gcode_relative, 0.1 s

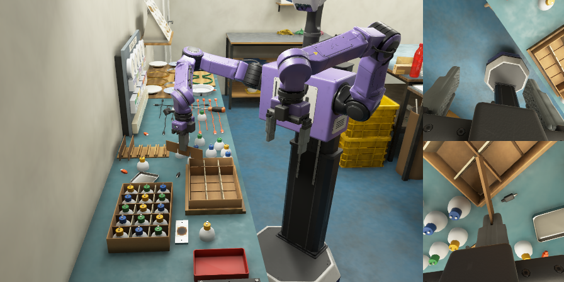R 481 -258 119, 0 0 -100, 96 29 0, 2. L 536 243 338, 0 0 -100, 0 -100 0, 94. Base. Camera 1312 730 778, -63 -64 -44, -71 70 1

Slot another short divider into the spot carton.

T1 G91 G1 X-2.6 Y18.3 Z-0.6 A-0.2 B-0.1 C3.9 S0.0
